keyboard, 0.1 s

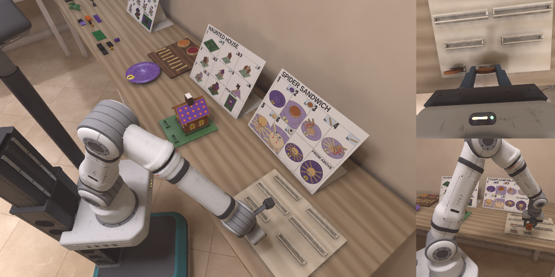R 105 843 291, 29 94 19, 56 0 -83, 45. Base. Camera 912, -4 78 62, 100 5 0

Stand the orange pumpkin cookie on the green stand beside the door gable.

> a1 r2 x8
